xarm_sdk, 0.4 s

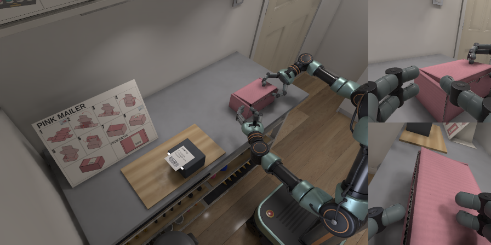R 515 -40 104, 13 91 -40, 94 0 33, 53, tips 0 -35 133, 12 35 134, -12 36 134. L 464 190 149, 79 -61 -3, -61 -79 2, 23, tips 0 21 146, 12 -20 147, -12 -20 147. Base. Camera 69 872 913, 51 -41 -76, -62 -78 0
right.set_servo_cartesian([515.4, -39.8, 103.9, 140.8, -58.7, 125.2])
right.set_gripper_position(360)
right.move_thumb(0.0, -35.2, 133.1)
right.move_index(11.5, 34.6, 133.9)
right.move_middle(-11.5, 35.9, 134.0)
left.set_servo_cartesian([464.5, 190.4, 148.5, 142.6, -88.0, 0.0])
left.set_gripper_position(157)
left.move_thumb(0.0, 20.7, 145.6)
left.move_index(11.5, -20.0, 146.5)
left.move_middle(-11.5, -19.5, 146.5)
base.move(0.0, 0.0, 0.0)

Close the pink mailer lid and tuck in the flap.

right.set_servo_cartesian([512.3, -39.0, 92.3, 147.3, -61.4, 117.9])
right.set_gripper_position(333)
right.move_thumb(0.0, -35.6, 132.4)
right.move_index(11.5, 34.6, 133.4)
right.move_middle(-11.5, 28.4, 133.0)
left.set_servo_cartesian([464.5, 190.1, 148.6, 143.5, -88.0, -0.8])
left.move_thumb(0.0, 20.8, 145.5)
left.move_index(11.5, -20.3, 146.2)
left.move_middle(-11.5, -19.2, 146.5)
base.move(0.1, 0.0, 0.0)
